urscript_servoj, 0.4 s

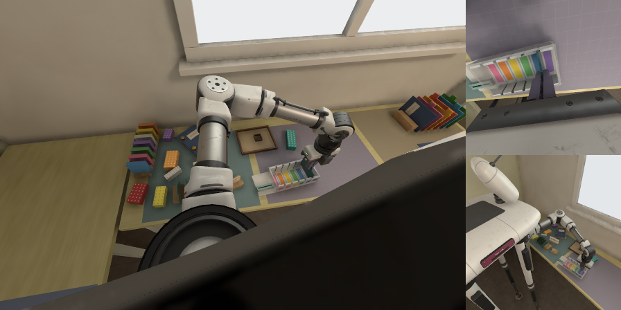R joints 11 95 102 108 -91 -77 -113, 447 -429 74, -1 0 -100, -10 -100 0, 3. Torso joints 642. Base. Head -20 56. Camera 236 -25 656, 52 -19 -83, -35 -94 0
servoj([0.1991, 1.6516, 1.7863, 1.8791, -1.5933, -1.3400, -1.9693])
rq_move(248)
set_torso([0.642])
set_base([0.000, 0.000, 0.0000])
set_head([-0.3547, 0.9815])

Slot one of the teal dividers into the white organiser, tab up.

servoj([0.2063, 1.6467, 1.8142, 1.8734, -1.5810, -1.3149, -1.9716])
rq_move(247)
set_torso([0.643])
